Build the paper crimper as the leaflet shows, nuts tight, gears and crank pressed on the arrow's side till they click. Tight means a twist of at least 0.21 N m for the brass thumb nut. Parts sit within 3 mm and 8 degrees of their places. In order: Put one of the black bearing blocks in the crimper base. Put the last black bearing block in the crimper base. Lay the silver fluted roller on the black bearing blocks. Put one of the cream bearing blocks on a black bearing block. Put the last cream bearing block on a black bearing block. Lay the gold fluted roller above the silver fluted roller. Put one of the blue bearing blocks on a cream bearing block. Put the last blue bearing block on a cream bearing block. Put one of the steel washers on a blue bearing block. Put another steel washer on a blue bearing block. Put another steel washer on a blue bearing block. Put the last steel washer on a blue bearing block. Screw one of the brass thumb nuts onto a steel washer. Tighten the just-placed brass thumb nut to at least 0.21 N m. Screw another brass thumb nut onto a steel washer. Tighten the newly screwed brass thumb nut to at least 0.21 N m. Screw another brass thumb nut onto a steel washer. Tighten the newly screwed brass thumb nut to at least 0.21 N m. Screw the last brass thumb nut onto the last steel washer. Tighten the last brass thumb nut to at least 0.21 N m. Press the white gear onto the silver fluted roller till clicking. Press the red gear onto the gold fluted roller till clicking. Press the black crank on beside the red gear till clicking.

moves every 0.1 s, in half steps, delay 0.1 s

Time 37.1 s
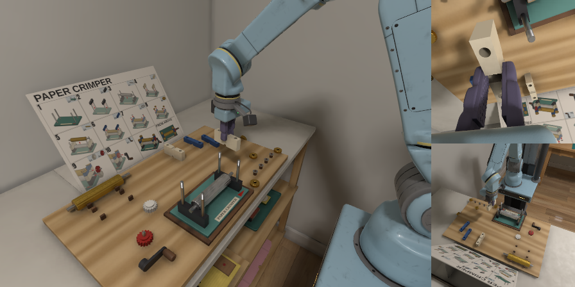C531 R510580381500600500432500427015e562480342

R503502456500484500500
R500506480
hold
hold
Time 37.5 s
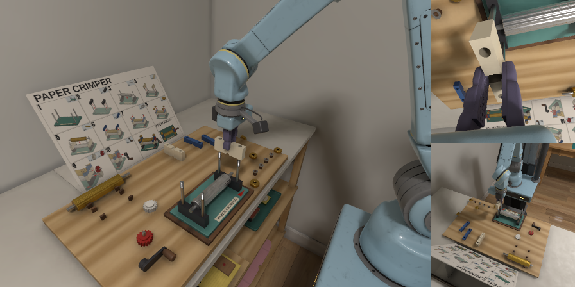C531 R511579370500600500441500419015e566477337

hold
hold
R500506502500500498500
R500514502
R500516500
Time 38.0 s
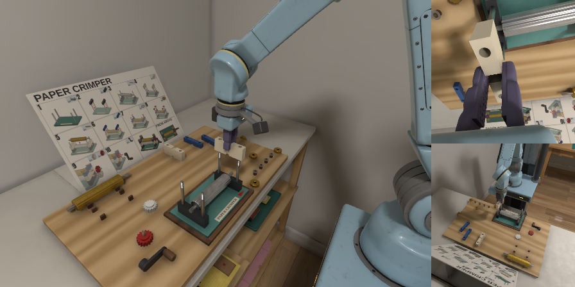C531 R511579370500600500441500419015e566478337

R502512500
R500506500
hold
hold
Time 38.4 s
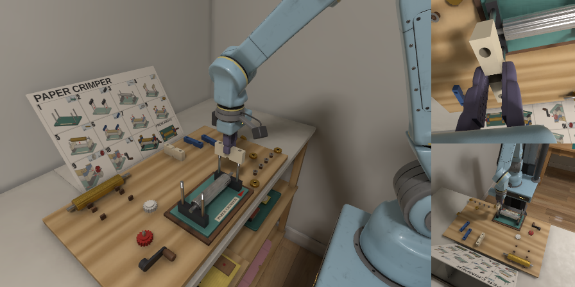C531 R511582370500600500441501419015e564478338

R500500500
R500504500
R500516500
R500532500
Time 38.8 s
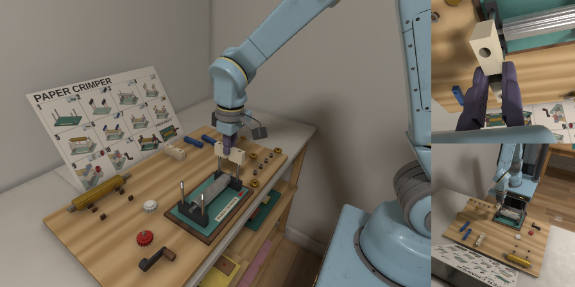C531 R511583370500600500441500419015e564479338

R500546500
R502552500
R500548500
R500540500
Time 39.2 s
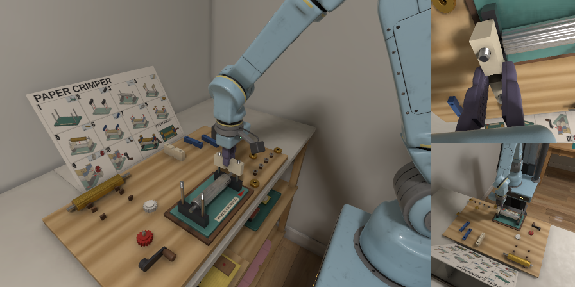C531 R511593370501600500441500419015e559481340

R500528500
R500516500
R500506500
hold
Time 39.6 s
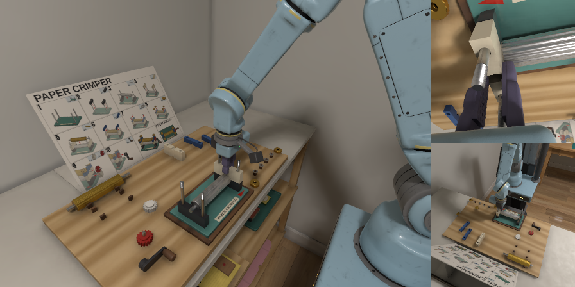C531 R511598370500600500441501419015e555484342

hold
R500502500500500500513
hold
hold
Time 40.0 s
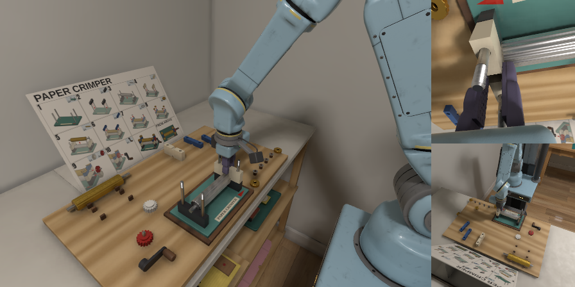C531 R511598370500600500441500419018e555484342

hold
hold
hold
R500488498
R498474498
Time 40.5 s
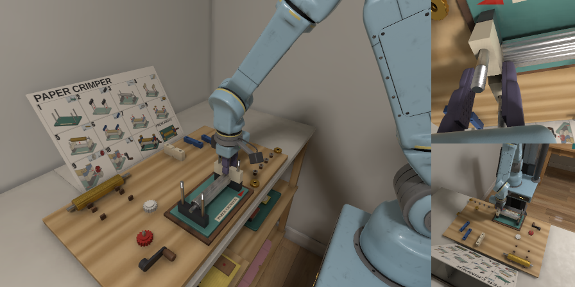C531 R511598370500600500441501419028e554484342

R498456498
R496444500
R489440509
R474448520
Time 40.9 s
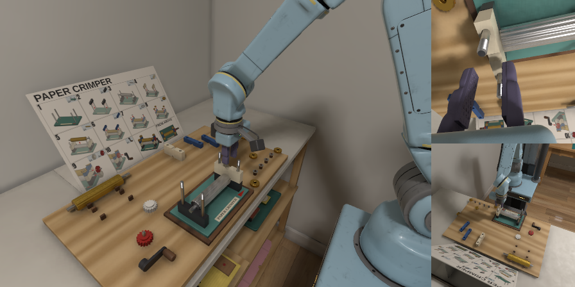C531 R510588370500600501441501419028e560481340

R451476538
R430506553
R419524562
R421530562
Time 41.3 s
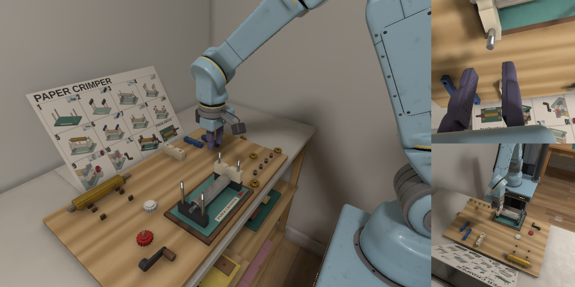C531 R499584379501600500441501419028e555483343

R421532562e429560539
R419534560
R423536558
R430540555
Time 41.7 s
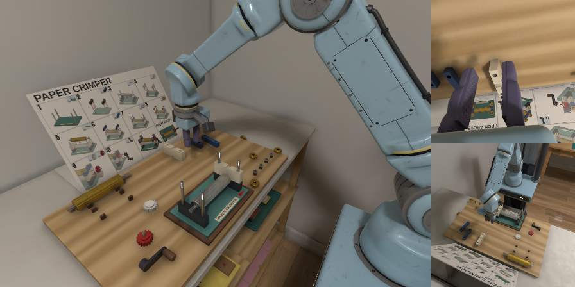C531 R482591392501600500441501419028e540496351

R449538540
R468532524
R487518509500500502500
R496508502
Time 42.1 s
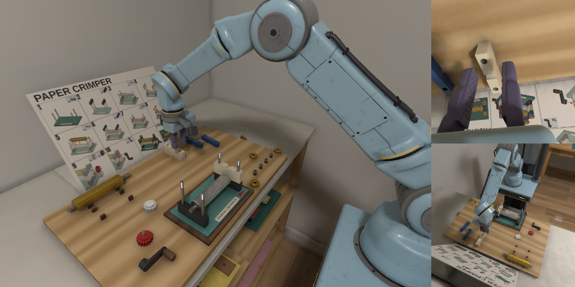C531 R472598400501600500441501419028e531508358

hold
hold
R491504517
R481510533
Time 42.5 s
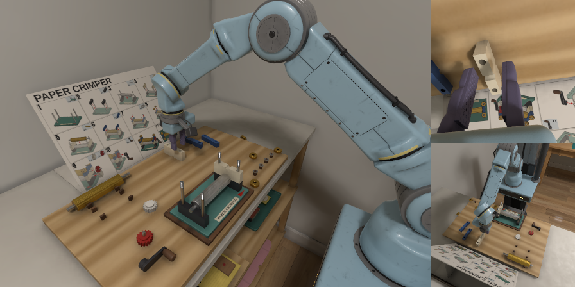C531 R472599400500600500441500419028e531509359

R479522543
R479526541
R486532527
R493536510
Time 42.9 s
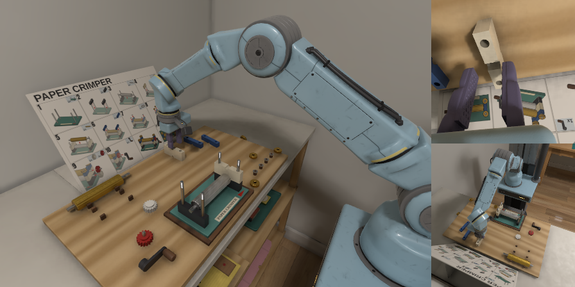C531 R467603408500600500441500419028e527517364

R500530504
R504520504
R504510504
hold
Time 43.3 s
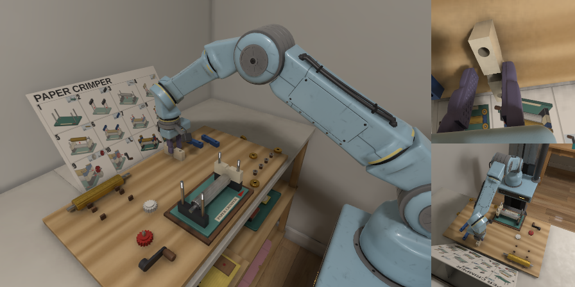C531 R467609409500600500441500419028e526521366

hold
R500500500500500500472
hold
hold
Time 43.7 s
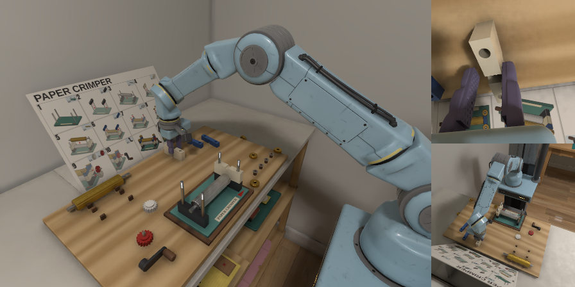C531 R467609409500600500441500419023e526521366

hold
hold
hold
hold
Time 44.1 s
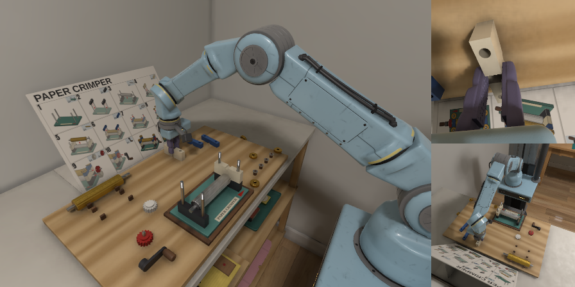C531 R467609409500600500441500419015e526521366

hold
R500480496
R503460488
R513450461
R521454433
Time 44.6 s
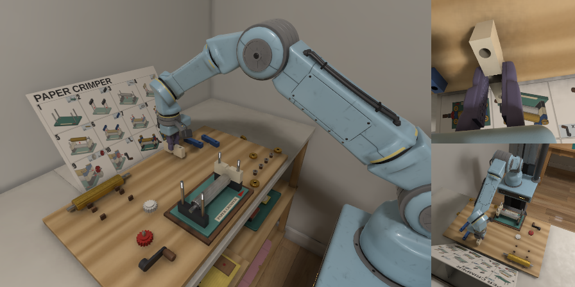C531 R468604407500600500441500419015e527519365

R524454416
R527458414
R529460412
R529458408
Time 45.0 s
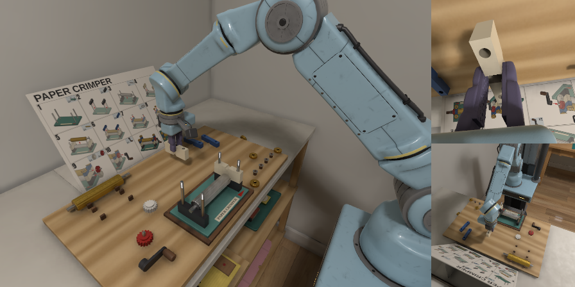C531 R473594390500600500441500419015e533505354

R527460410
R527462412
R527460410
R529458408
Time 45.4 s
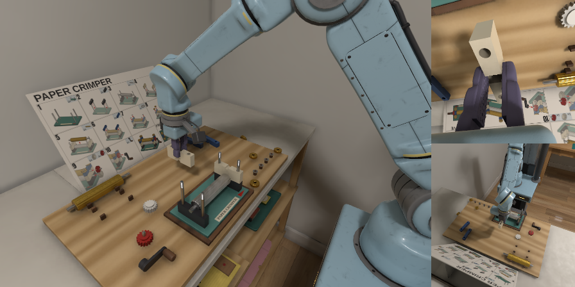C531 R479586370500600500441500419015e541493342

R527460410
R527462410
R527470412
R526482416
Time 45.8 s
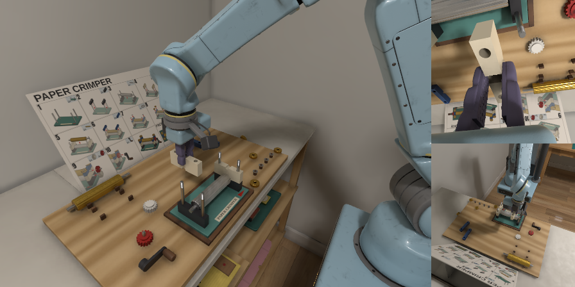C531 R486577351500600500441500419015e550484331

R519504441
R508520471
R503518490
R502508496
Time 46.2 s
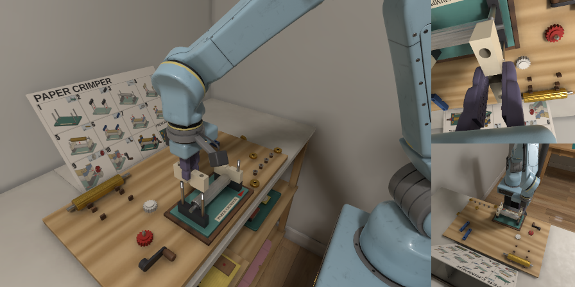C531 R489579340500600500441500419015e555481326

hold
R498500502
hold
R500506502
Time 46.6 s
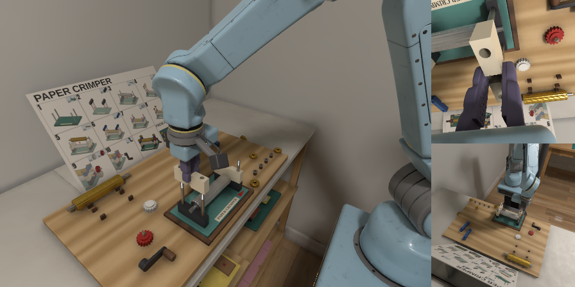C531 R489579340500600500441500419015e554482326

R500512502
R500514500
R500512500
R500508500
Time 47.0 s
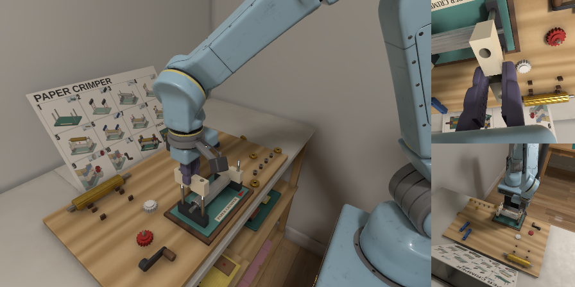C531 R489581340500600500441500419015e553482326

hold
R500500500
hold
R500502500
R500516500
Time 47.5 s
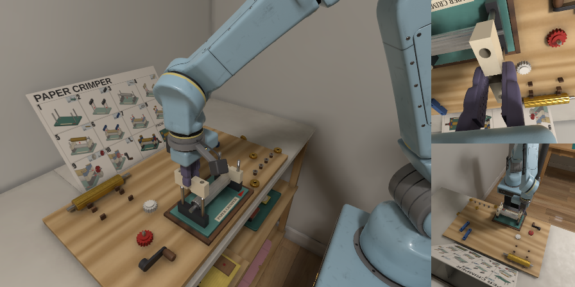C531 R489582340500600500441500419015e553482326

R500532500
R500546500
R500556500
R500574500
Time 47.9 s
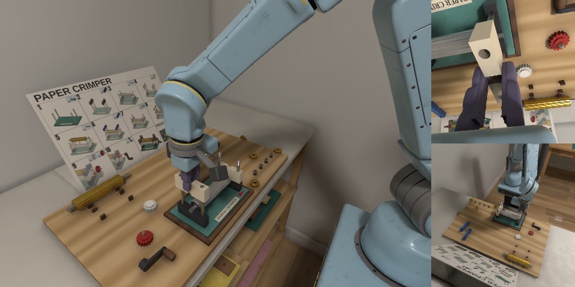C531 R489587340500600501441500419015e550483326

R500554502
R500524502
R498514500
R500506500
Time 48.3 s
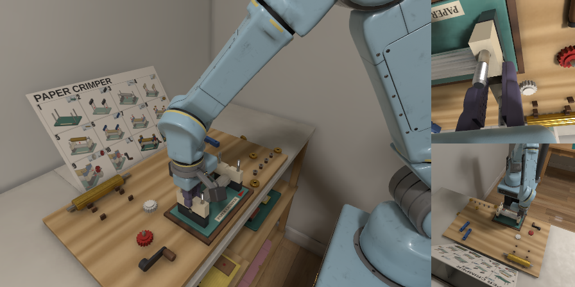C531 R489598340500600500441500419015e544488327

hold
hold
hold
R500500500500500500513
hold
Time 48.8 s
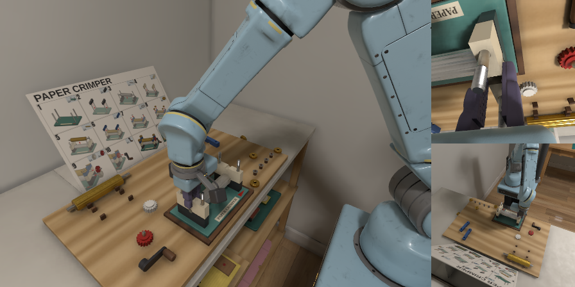C531 R489598340500600500441500419015e543488327

hold
hold
hold
hold
R498486498
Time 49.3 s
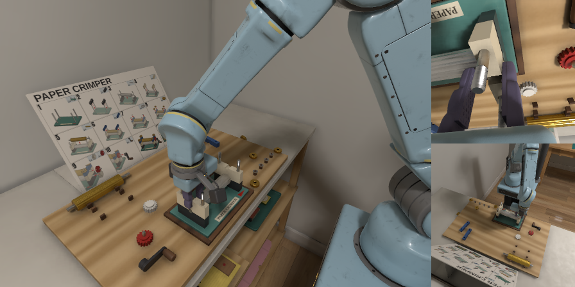C531 R489598340500600500441500419028e543488327

R496470498
R498452498
R496442500502496500522
R483442509504474502500
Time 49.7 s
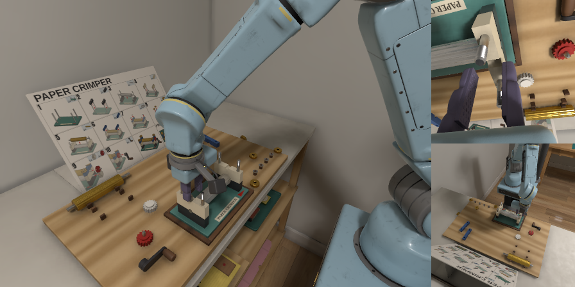C531 R489591339500600500442500419029e547486327

R466452523504448504500
R439480541506430506500
R418508552510422507500
R407528559512420505500
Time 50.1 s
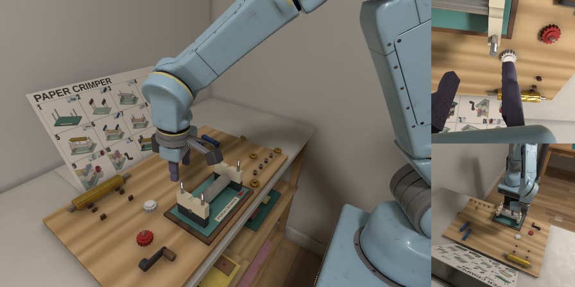C531 R479583346495600503478502402050e548485330

R407532559512424505500
R407534559512426505500
R409536557514426503500
R416544554516424503500
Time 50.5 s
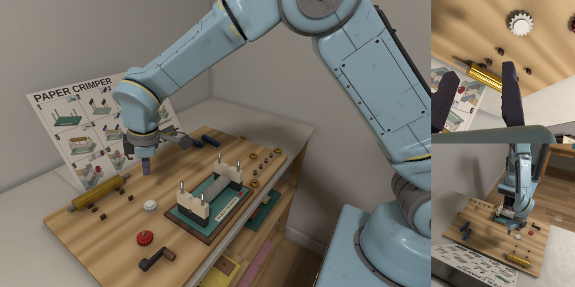C531 R459590358490599508535511407050e535497340

R422552550516422501500
R449552534514438501500
R473546518510456501500
R490526505506476502500
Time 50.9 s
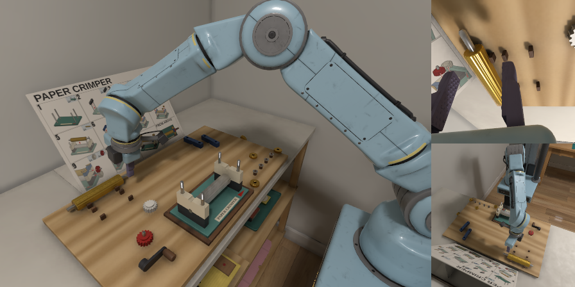C531 R445600367485598512575519437050e525511349

R496510502
hold
hold
R481500489
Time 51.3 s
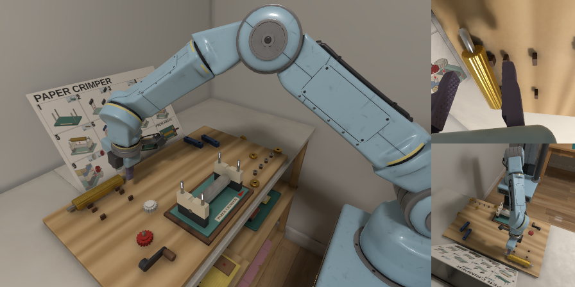C531 R444602368483598512579521443050e524513350

R459498479
R440500467
R432502467
R446516472
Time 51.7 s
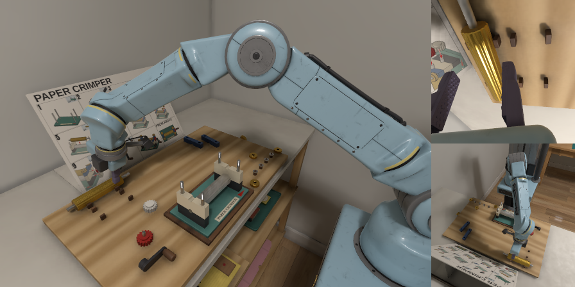C531 R435602363483598512579521442050e519519347

R471532486
R488540495
R494542498
R498532500
